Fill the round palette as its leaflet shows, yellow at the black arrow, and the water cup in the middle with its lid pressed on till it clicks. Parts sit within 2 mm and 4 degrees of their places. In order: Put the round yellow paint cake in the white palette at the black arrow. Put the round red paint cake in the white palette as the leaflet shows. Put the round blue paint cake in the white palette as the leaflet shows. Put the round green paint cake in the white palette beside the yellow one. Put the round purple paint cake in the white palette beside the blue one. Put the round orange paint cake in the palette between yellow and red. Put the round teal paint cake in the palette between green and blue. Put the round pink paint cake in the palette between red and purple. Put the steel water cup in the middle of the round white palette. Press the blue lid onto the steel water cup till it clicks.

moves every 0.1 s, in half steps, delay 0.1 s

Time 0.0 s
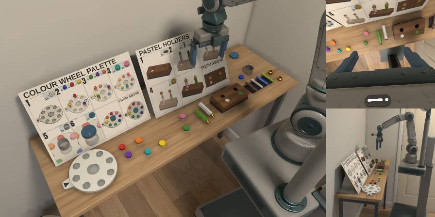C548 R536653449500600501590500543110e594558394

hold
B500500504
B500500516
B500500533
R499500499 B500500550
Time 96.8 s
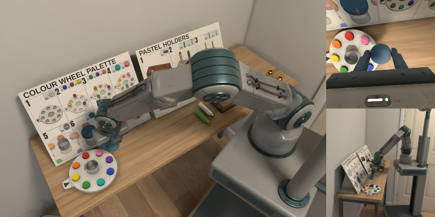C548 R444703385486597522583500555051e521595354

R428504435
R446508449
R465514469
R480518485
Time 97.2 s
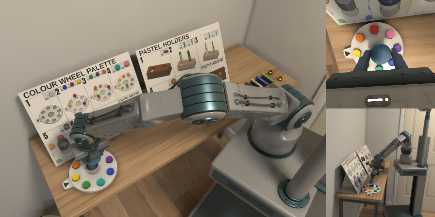C548 R432705374486597522583500555051e516606349

R491518493
R497512499
R500506500
hold
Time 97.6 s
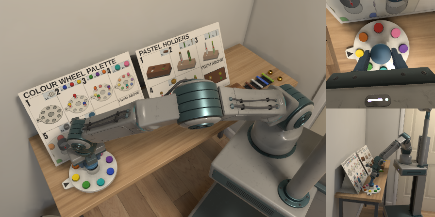C548 R431708373485597522583500555051e515608349

hold
hold
R502508499
R502518499
R502524499
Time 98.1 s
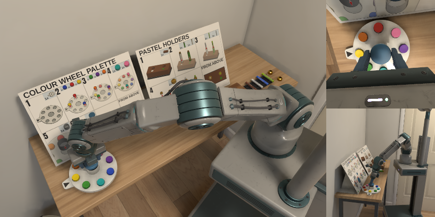C548 R431709373485597522583500555051e515608349

R502520499
R500514500
R500510500
hold
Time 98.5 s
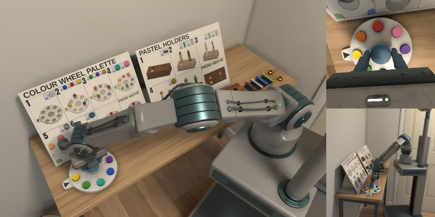C548 R431713373485596522583500555051e514610349

hold
R500508500499500498500
R501512502
R501514502
R501516502
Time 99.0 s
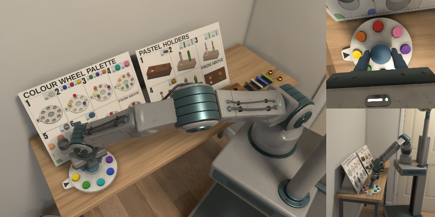C548 R431713373485597521583500555051e513611349

R500516500
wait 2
R500508500
R500502500499500498514
R500502500499500498511
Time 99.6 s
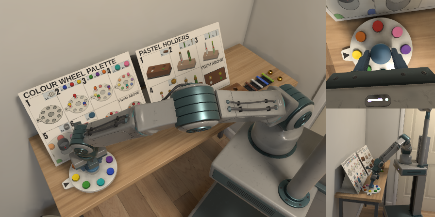C548 R431713373486597522583500555056e513611349

hold
hold
R501494502
R501480502
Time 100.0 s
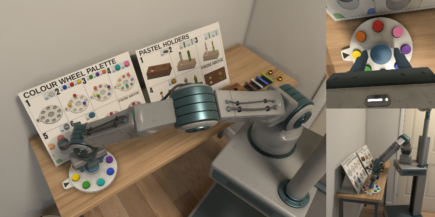C548 R431713373486597521583500555062e513611349

R502458499500500500529
R504432494
R508416488500500500527
R512422482
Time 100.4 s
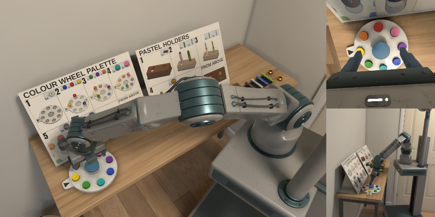C548 R431703372486597521583500555101e516606349

R514440481
R511460484
R508474488
R506482493
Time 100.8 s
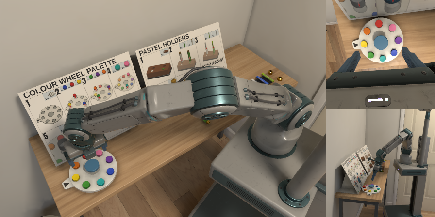C548 R434691368486597521583500555100e522598348

R505488496
hold
hold
hold
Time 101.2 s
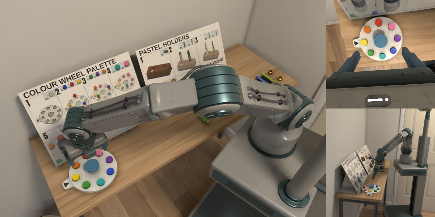C548 R434689368486597521583500555100e523597348

hold
hold
hold
hold
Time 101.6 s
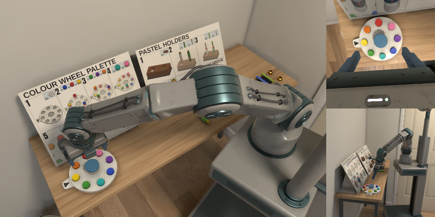C548 R434690368486597521583500555100e523597348

hold
hold
hold
hold
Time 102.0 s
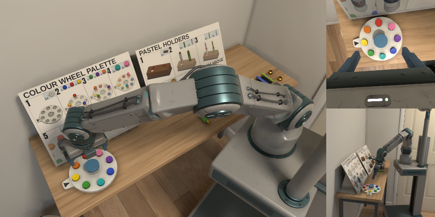C548 R434690368486597521583500555100e523597348

done
